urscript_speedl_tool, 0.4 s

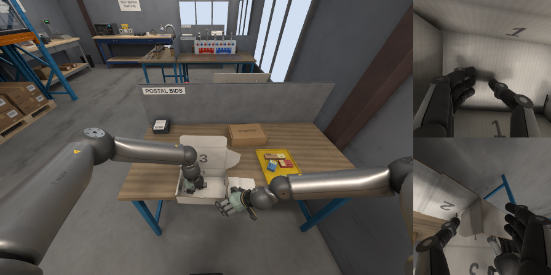R 97 685 327, -39 84 38, -69 1 -72, 84, tips 0 -52 145, 23 50 147, 0 50 147, -23 50 147. L -57 719 406, 3 98 20, 100 -3 0, 23, tips 0 21 145, 23 -21 146, 0 -20 146, -23 -21 146. Base. Camera 745, 0 66 75, 100 0 0

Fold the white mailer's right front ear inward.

speedl(in_tool([0.071, -0.024, -0.031, 0.16, -0.44, 0.15]), a=5) # right
rq_move(91) # right
set_thumb([0.000, 0.015, 0.000]) # right
set_index([0.000, -0.004, 0.000]) # right
set_middle([0.000, -0.006, 0.000]) # right
set_ring([0.000, -0.006, -0.001]) # right
speedl(in_tool([0.000, 0.001, 0.000, 0.00, 0.00, 0.00]), a=5) # left
rq_move(207) # left
set_thumb([0.000, 0.000, 0.000]) # left
set_index([0.000, 0.000, 0.000]) # left
set_middle([0.000, 0.000, 0.000]) # left
set_ring([0.000, 0.000, 0.000]) # left
set_base([0.000, 0.000, 0.000])
